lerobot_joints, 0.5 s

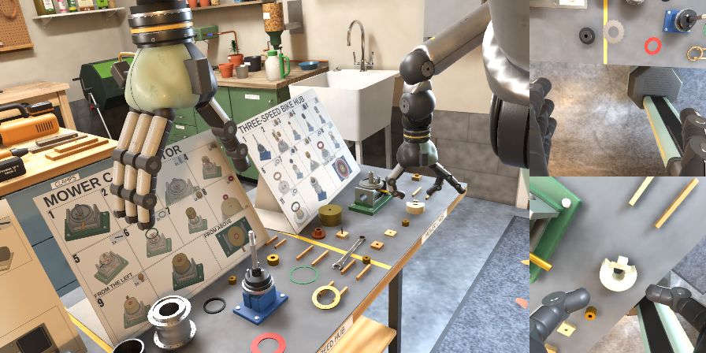R joints 106 52 -125 120 -66 -2 -70, 432 -278 46, -1 -1 -100, -72 -69 1, 53, tips 0 -36 133, 23 102 129, 0 34 134, -23 102 129. L joints 2 137 11 120 -71 46 -138, 386 397 360, -1 0 -100, 0 -100 0, 126, tips 0 76 145, 23 -74 147, 0 -74 147, -23 -74 147. Torso joints 795. Base. Camera 23 641 535, 66 -65 -39, -73 -68 -11
{"right_j1.pos": 105.5, "right_j2.pos": 52.4, "right_j3.pos": -125.1, "right_j4.pos": 119.5, "right_j5.pos": -66.2, "right_j6.pos": -2.3, "right_j7.pos": -69.9, "right_grip.pos": 42, "right_thumb_x.pos": 0.0, "right_thumb_y.pos": -35.9, "right_thumb_z.pos": 132.7, "right_index_x.pos": 23.0, "right_index_y.pos": 102.3, "right_index_z.pos": 129.0, "right_middle_x.pos": 0.0, "right_middle_y.pos": 34.3, "right_middle_z.pos": 133.7, "right_ring_x.pos": -23.0, "right_ring_y.pos": 102.4, "right_ring_z.pos": 129.1, "left_j1.pos": 2.1, "left_j2.pos": 137.2, "left_j3.pos": 10.9, "left_j4.pos": 120.2, "left_j5.pos": -71.5, "left_j6.pos": 45.7, "left_j7.pos": -138.4, "left_grip.pos": 100, "left_thumb_x.pos": 0.0, "left_thumb_y.pos": 75.7, "left_thumb_z.pos": 144.9, "left_index_x.pos": 23.0, "left_index_y.pos": -74.1, "left_index_z.pos": 146.5, "left_middle_x.pos": 0.0, "left_middle_y.pos": -74.1, "left_middle_z.pos": 146.5, "left_ring_x.pos": -23.0, "left_ring_y.pos": -74.1, "left_ring_z.pos": 146.5, "t1.pos": 795.4, "forward.pos": 0.0, "left.pos": 0.0, "turn_left.pos": 0.0}

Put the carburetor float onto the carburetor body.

{"right_j1.pos": 100.2, "right_j2.pos": 52.8, "right_j3.pos": -123.5, "right_j4.pos": 117.1, "right_j5.pos": -64.9, "right_j6.pos": -5.4, "right_j7.pos": -72.0, "right_grip.pos": 42, "right_thumb_x.pos": 0.0, "right_thumb_y.pos": -36.0, "right_thumb_z.pos": 132.6, "right_index_x.pos": 23.0, "right_index_y.pos": 101.7, "right_index_z.pos": 129.8, "right_middle_x.pos": 0.0, "right_middle_y.pos": 34.6, "right_middle_z.pos": 133.8, "right_ring_x.pos": -23.0, "right_ring_y.pos": 102.2, "right_ring_z.pos": 129.3, "left_j1.pos": 2.0, "left_j2.pos": 137.1, "left_j3.pos": 10.8, "left_j4.pos": 120.4, "left_j5.pos": -71.3, "left_j6.pos": 45.5, "left_j7.pos": -138.2, "left_grip.pos": 100, "left_thumb_x.pos": 0.0, "left_thumb_y.pos": 75.7, "left_thumb_z.pos": 144.9, "left_index_x.pos": 23.0, "left_index_y.pos": -74.1, "left_index_z.pos": 146.5, "left_middle_x.pos": 0.0, "left_middle_y.pos": -74.1, "left_middle_z.pos": 146.5, "left_ring_x.pos": -23.0, "left_ring_y.pos": -74.1, "left_ring_z.pos": 146.5, "t1.pos": 797.2, "forward.pos": 0.0, "left.pos": 0.0, "turn_left.pos": 0.0}
